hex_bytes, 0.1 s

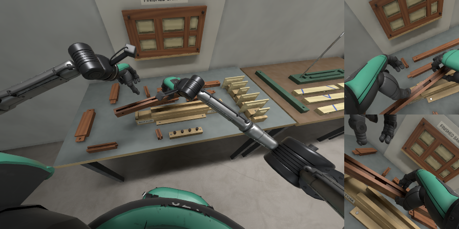R -30 381 432, -18 94 28, -39 -33 86, 20, tips 15 29 124, 24 64 125, 6 64 125, -10 43 56, -22 41 51. L -156 302 403, 29 94 15, 21 9 -97, 57, tips 15 -11 124, 24 -83 125, 6 -82 125, -10 -40 66, -22 -39 60. Base. Head 10 46. Camera 1318, -1 78 63, 100 2 0

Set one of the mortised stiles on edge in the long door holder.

7397E17DD8767AD894F0C8008008008008008008008008008008008008008008008017EC8048327FE818687800800800800800800800800800800800800800800800800800800800800
